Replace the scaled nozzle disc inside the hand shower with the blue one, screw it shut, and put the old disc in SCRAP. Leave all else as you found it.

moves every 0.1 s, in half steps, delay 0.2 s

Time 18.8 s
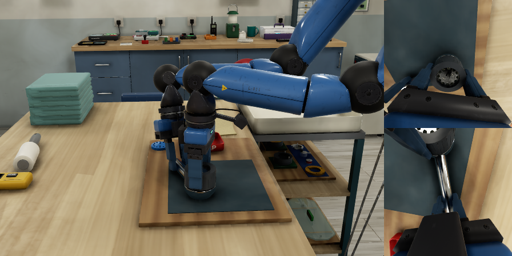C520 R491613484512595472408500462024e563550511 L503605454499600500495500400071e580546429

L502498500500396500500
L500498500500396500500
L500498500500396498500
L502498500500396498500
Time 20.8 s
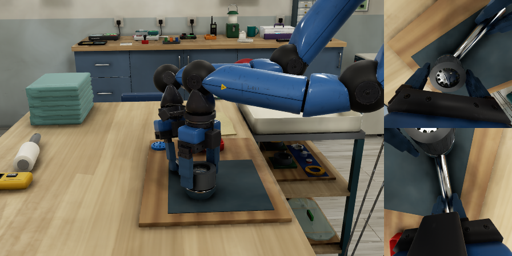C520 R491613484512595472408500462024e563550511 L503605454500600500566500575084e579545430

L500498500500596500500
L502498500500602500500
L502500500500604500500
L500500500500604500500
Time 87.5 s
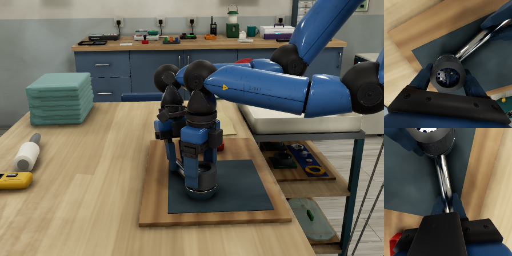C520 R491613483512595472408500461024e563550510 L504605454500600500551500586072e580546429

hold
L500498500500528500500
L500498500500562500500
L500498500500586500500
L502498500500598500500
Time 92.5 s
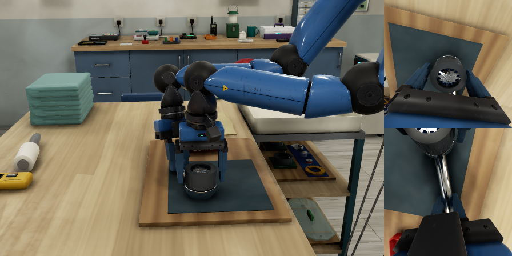C520 R491613483512595472408500461024e563550510 L504605453500600500404500473084e580546429

L500500500500394500500
L502500500500394500500
L502498500500392500500
L502498500502392500500
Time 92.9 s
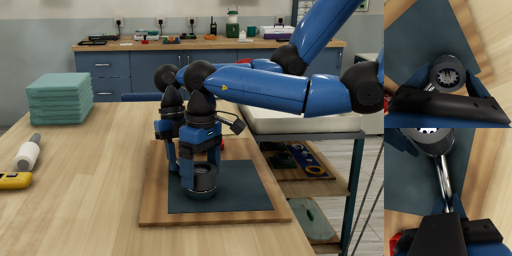C520 R491613483512595472408500461024e563550510 L504605453500600499453499412084e580546430

L500500500502394500500
L500500500500394500500
L500498500500394500500
L500498500500394500500
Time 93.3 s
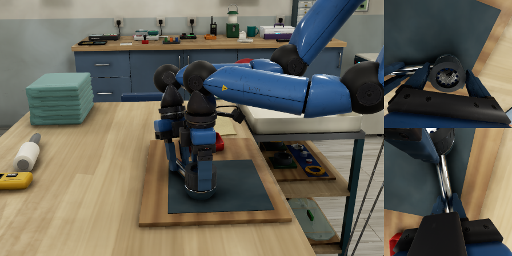C520 R491613483512595472408500461024e563550510 L504605453500600500533500406084e580546429

L502500500500394500500
L502500500500394500500
L502500500500394500500
L500500500500394500500
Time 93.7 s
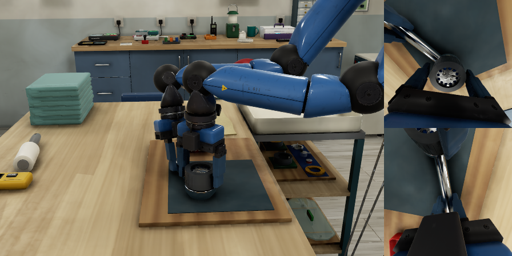C520 R491613483512595472408500461024e563550510 L504605453500600500591500459084e580546429

L500500500500394500500
L500498500500394500500
L500498500500396500500
L500500500500408500500
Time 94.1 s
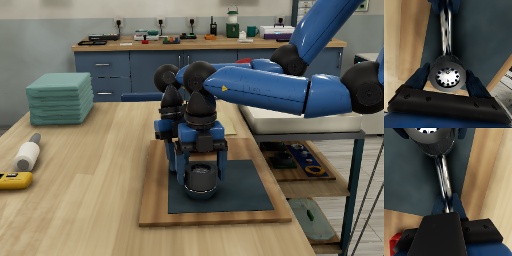C520 R491613483512595472408500461024e563550510 L504605453500600500596500529084e580546429

L502500500500428500500
L502498500500460500500
hold
hold
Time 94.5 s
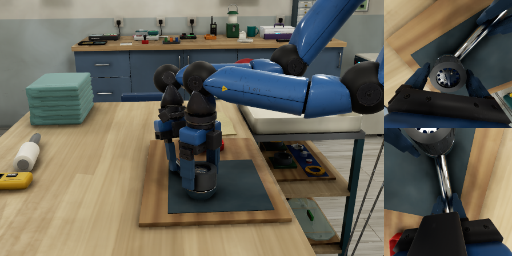C520 R491613483512595472408500461024e563550510 L504605453500600501553499585084e580546429

L500500502498500500475
hold
L500498500
hold
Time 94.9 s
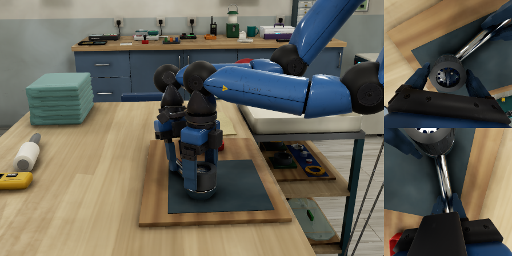C520 R491613483512595472408500461024e563550510 L504605454500600500551500586084e580546429

hold
hold
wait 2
L500498500500530500500
L500500500500562500500
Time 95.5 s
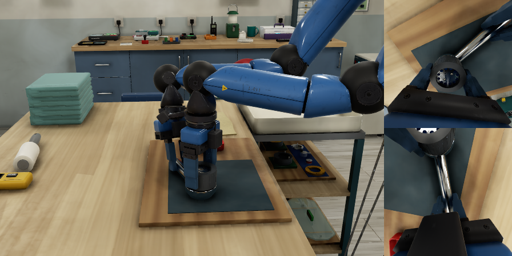C520 R491613483512595472408500461024e563550510 L504605454500600500551500586072e580546429

L502500500500584500500
L502500500502598500500
L502500500502604500500
L502500500500606500500
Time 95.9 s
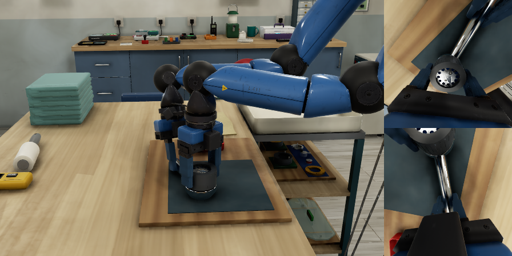C520 R491613483512595472408500461024e563550510 L504605454500600500581500559072e580546429

L502500500500606500500
L502500500500606498500
L500500500500606498500
L500500500500606498500
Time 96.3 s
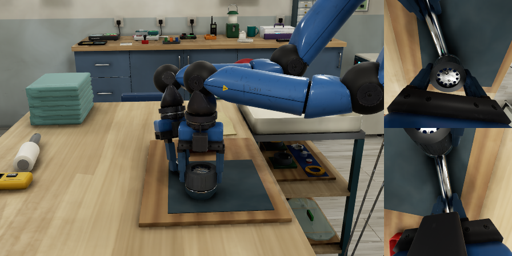C520 R491613483512595472408500461024e563550510 L504605454500600500596500472072e580546429

L502498500500608498500
L502498500500608498500
L502500500500606498500
L500500500500606498500
